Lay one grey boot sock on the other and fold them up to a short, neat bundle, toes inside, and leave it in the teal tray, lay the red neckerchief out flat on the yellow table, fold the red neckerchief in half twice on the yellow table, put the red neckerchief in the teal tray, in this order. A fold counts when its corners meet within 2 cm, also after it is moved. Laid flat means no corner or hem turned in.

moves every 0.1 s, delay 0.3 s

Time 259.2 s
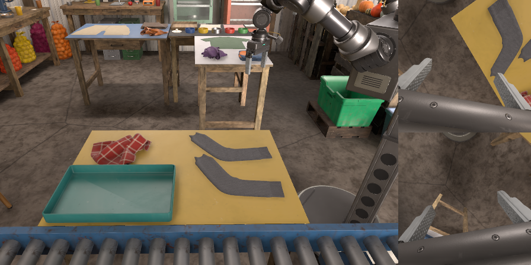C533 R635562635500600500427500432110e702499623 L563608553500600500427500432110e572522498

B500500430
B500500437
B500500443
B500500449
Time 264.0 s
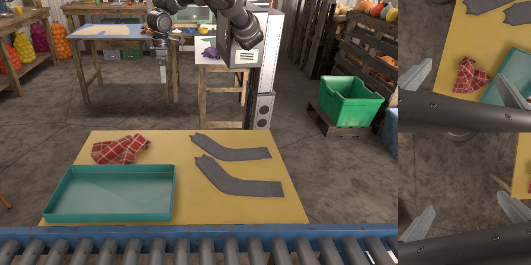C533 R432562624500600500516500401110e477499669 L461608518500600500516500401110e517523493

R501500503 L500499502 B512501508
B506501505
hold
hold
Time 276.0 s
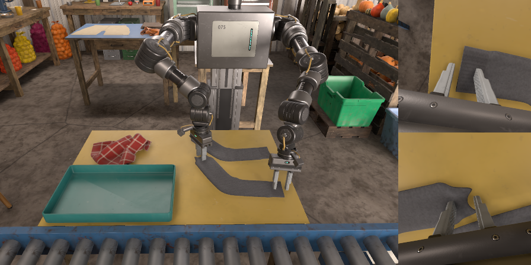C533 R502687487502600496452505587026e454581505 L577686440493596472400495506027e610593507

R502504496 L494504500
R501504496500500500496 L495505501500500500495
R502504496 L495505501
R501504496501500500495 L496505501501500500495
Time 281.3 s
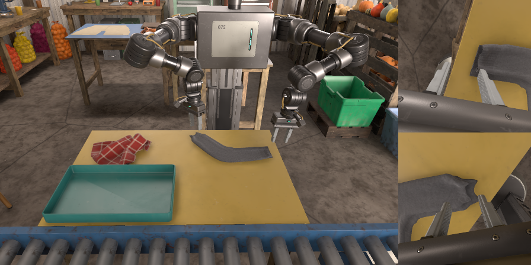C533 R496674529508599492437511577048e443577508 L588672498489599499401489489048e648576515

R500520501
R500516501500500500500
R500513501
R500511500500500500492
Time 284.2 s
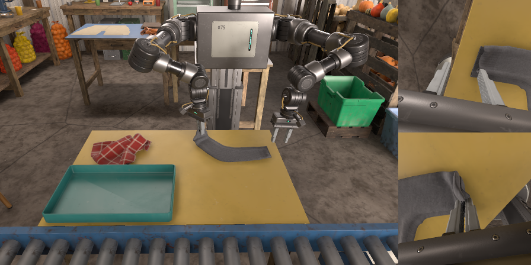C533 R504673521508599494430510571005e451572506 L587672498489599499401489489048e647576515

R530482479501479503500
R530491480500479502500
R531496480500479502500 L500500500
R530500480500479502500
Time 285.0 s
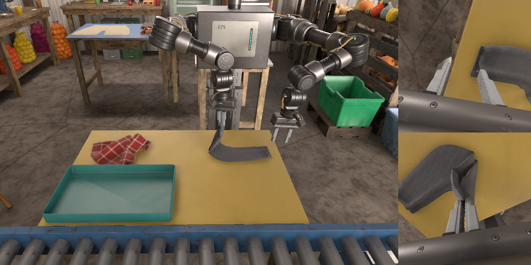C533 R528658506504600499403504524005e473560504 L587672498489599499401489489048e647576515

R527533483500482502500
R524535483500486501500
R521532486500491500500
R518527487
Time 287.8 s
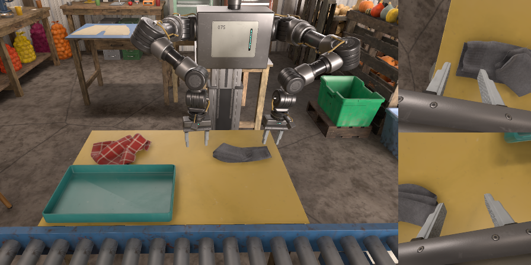C533 R493668484500600500401500486068e447563508 L577674497489599499402489487048e638579511

hold
hold
hold
hold
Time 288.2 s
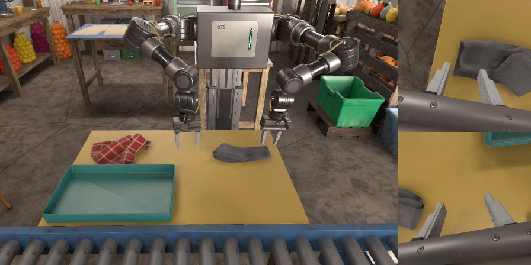C533 R488668483500600500401500486071e445563508 L576674497489599499402489487048e637579511

hold
hold
L500505498500499500500
L499511497
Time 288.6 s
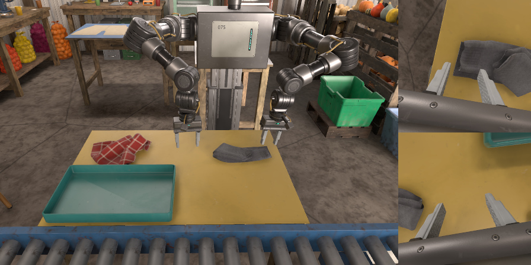C533 R488668483500600500401500486071e445563508 L576674497489599499402489487048e637579511

L498519497
L498522498
L499521499
L499517499
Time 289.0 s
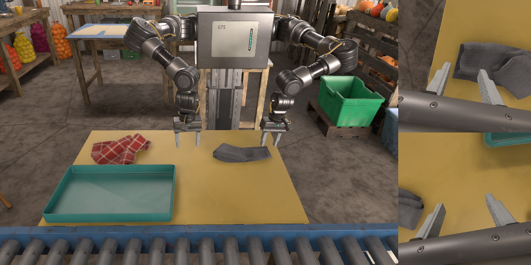C533 R488668483500600500401500486071e445563508 L576678496489599499402489486048e636582511

L500513500
L500511500500500500492
L498507500
L496503499500500500484
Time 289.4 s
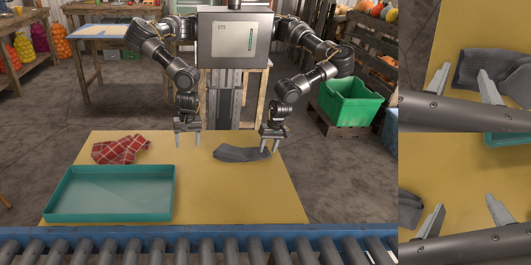C533 R488668483500600500401500486071e445563508 L575685496489599499402489486048e635587511

L493503499
L492502499500500501491
L492503499
L494502499500500501490
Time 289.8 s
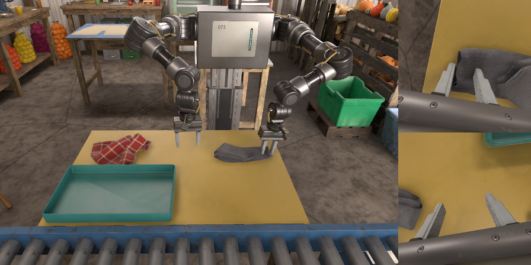C533 R488668484500600500401500486071e445563508 L575686496490599499402490486033e634588510

L494502499
L495503500500500500494
L495503500
L496503500500500500495
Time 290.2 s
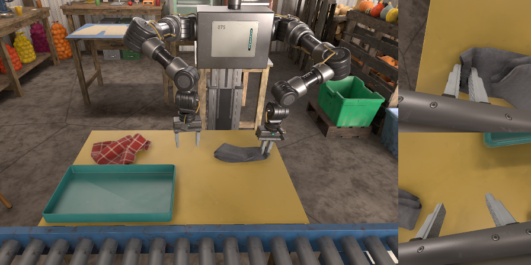C533 R488668484500600500401500486071e445563508 L572686495489599499402489486015e632588510

L495503499500500500495
L495503499
hold
L498504500
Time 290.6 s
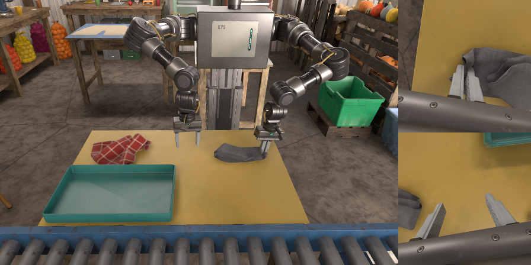C533 R488668483500600500401500486071e445563508 L571686495488599498402488486005e631588510

hold
hold
hold
R498500499 L498496500
R496500499 L496488500
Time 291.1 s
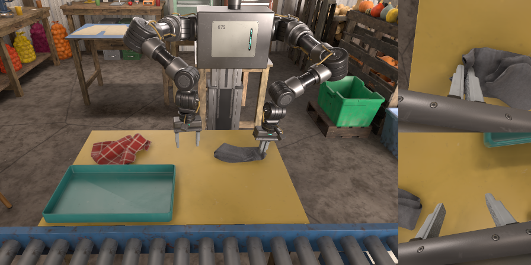C533 R488668484500600500401500486071e445563508 L570686495489599498402488486005e630589509

R495500499 L490473499500500499500
R495500500 L483461499501500498500e485471494
R495499500 L474456499501500498500e473466491
R494500500 L466459498501500497500e464469492
R494500499 L458468497500500496500
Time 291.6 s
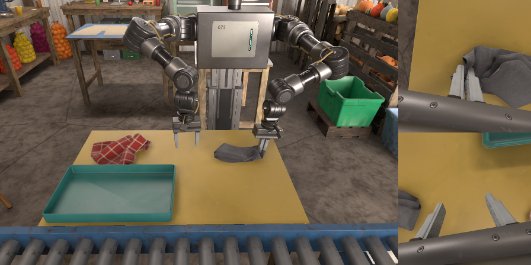C533 R487668483500600500401500486071e444562509 L567680494489599498402489486005e627582508

R495500499e492506502 L452479496501500496500
R497500499e495505501 L448493496501500496500
L449504496500500496500
L455515497500500496500
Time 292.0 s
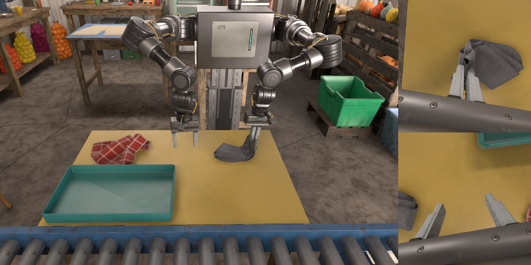C533 R484668483500600500401500486071e442563509 L553665493493600499401493486005e610573505

L463521498500500497500
L471525498
L476525498
L482522498
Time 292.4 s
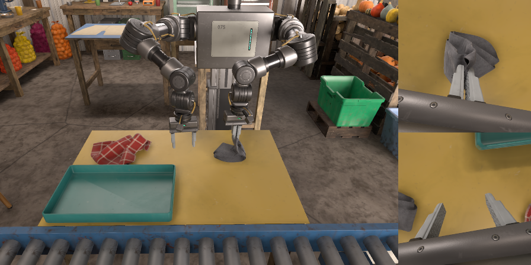C533 R484668483500600500401500486071e441564509 L534668492499600501401499486005e587576507

L487517499
L491514499
L493512500500500499513
L494508500
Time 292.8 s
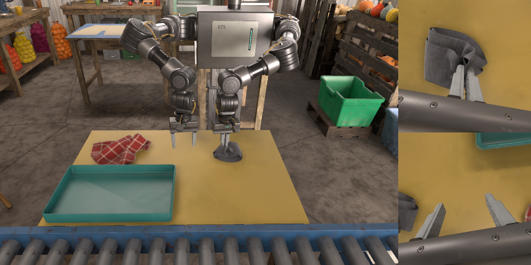C533 R484668483500600500401500486071e441564509 L526677491499600500401500486005e578583510

L495503500500500500531
L493500499
L490499499
L485498498
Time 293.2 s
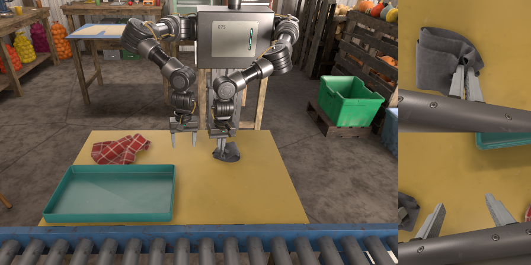C533 R484668483500600500401500486071e441564509 L523681491500600501401500486018e573585511

L483495498
L488489499
L497481500
L511470501
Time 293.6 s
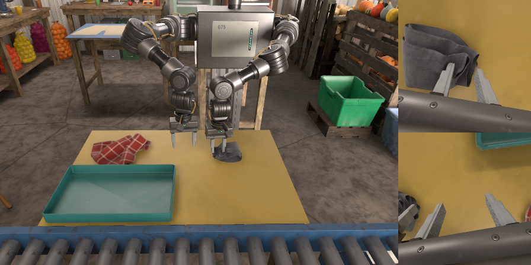C533 R484668483500600500401500486071e441564509 L519680491500600501401500486036e570585513

L525463502
L539466505e547467483
L550476507e554468485
R503500501500500499500 L557482509
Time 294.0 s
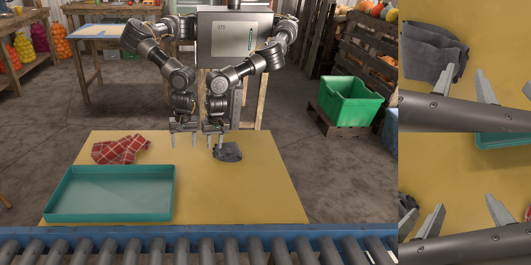C533 R484668483500600500401500486071e441564509 L519672491500600500401500486036e573578511

R509499502 L558484509
R524501504500500497500 L558485509
R540501506501500496500 L557486508
R553502508501500494500 L553488507
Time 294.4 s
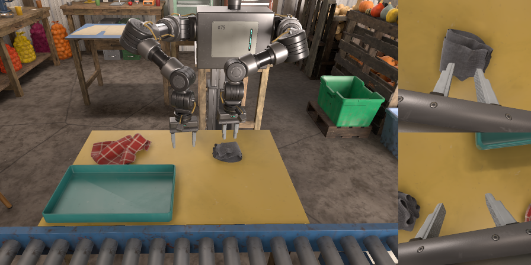C533 R484668483500600500401500486071e442564509 L538662493500600500401500486036e595568506

R559502509501500493500 L548490507
R560502509501500493500e531508491 L541493506e538489506
R556501508501500493500e531507491 L535494505e532490507
R544501507501500495500 L526496504e523495505
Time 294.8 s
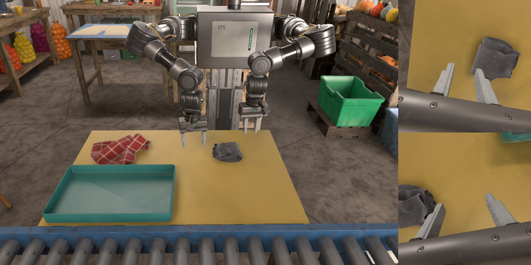C533 R500669485506600501401506486071e450567506 L559657496499600500401499486036e616564506

R530500505500500496500 L517498503
R515501502 L508499502
hold
R500500500
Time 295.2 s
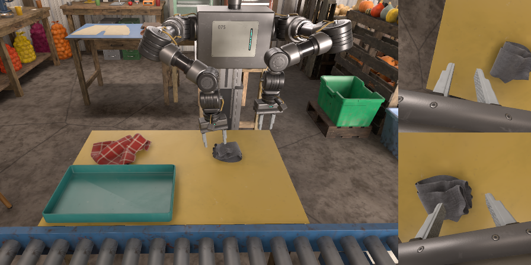C533 R520669488514599502402514486071e461569504 L571655498500600500401500486036e627562509

L499500500
hold
R500503502
R499508507
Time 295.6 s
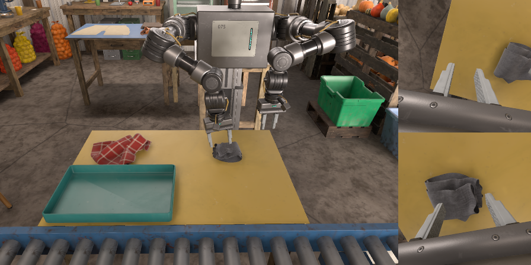C533 R523670489515599502402515486071e461570504 L573655498500600500401500486036e628561509

R498518511
R497527514
R498531512500500500503
R499526507
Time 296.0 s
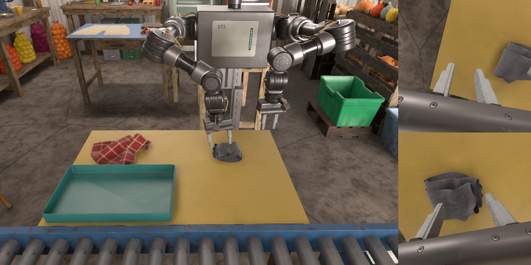C533 R523672490515599502402515486071e461572504 L573655498500600500401500486036e627562509

R500519502
R500515501
R501511500500500500488
R504506501
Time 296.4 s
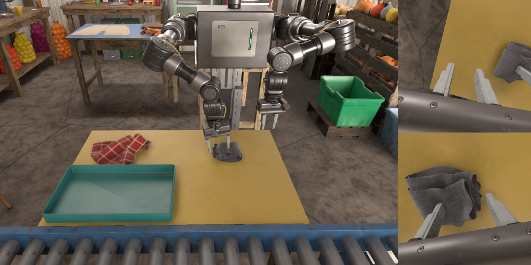C533 R522682494515599502402515486074e461580504 L573655498500600500401500486036e627562509

R506503501500500500475
R508503501
R510503501500500500463
R511503502
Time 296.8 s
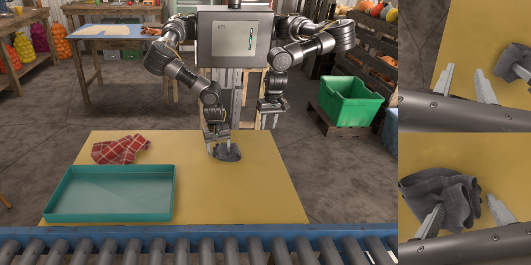C533 R522685494516599502402516486074e462582504 L573655498500600500401500486036e627561509

R510503502500500500460
R508503501500500500490
R506504501500500501490
R505504501501500501490
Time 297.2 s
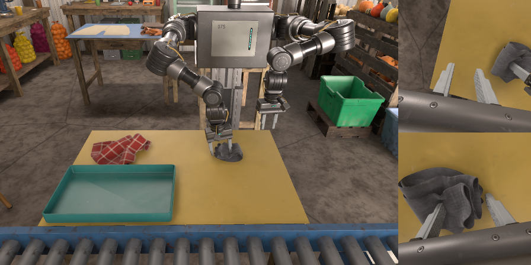C533 R526685494516599502402516486056e465583503 L573655498500600500401500486036e627562509

R507504502501500501490
R507504502500500502490
R505505502500500502490
R503505501500500501490
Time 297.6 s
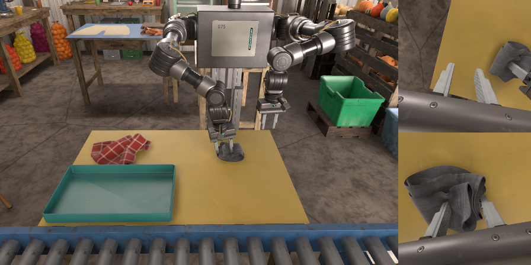C533 R529685495517599502402517486037e467583503 L572655498500600500401500486036e627562509

R499505500501500501490
R498505500500500501490
R499505500500500501490
R498505501500500502493
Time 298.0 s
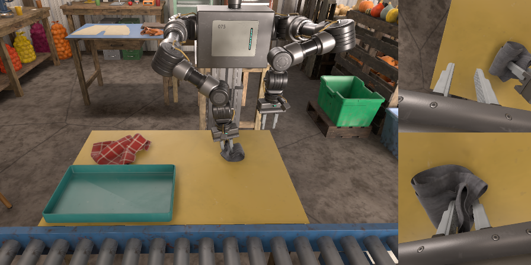C533 R532685495517599502402517486022e469583503 L573655498500600500401500486036e627562509

R498505501501500502493
R498505501501500501491
R498505501501500501493
R498506501500500501494
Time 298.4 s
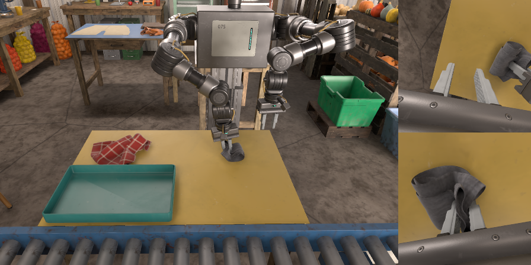C533 R531685495516599502402516486018e469583503 L573655498500600500401500486036e627562509

R498506501500500501494
R498506501500500501494
hold
R497506500501500502500
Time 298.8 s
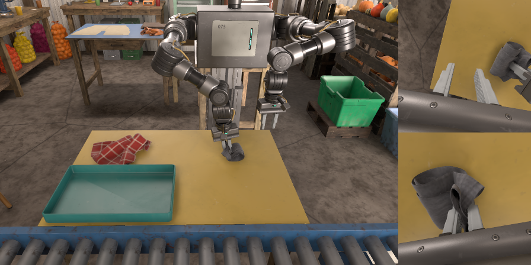C533 R532685495517599502402517486011e469583503 L573655498500600500401500486036e627562509

hold
hold
R498506501
hold
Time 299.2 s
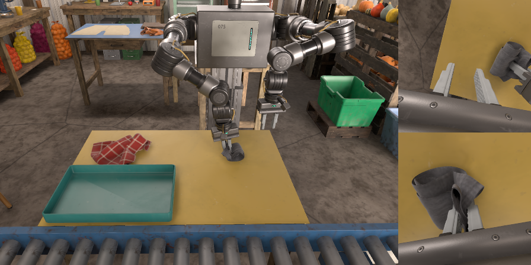C533 R532685495517599502402517486011e469583503 L573655498500600500401500486036e627562509

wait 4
R497498500e500494500
R495488499e499486499
R492473495
R489460492
R483453485499501501500
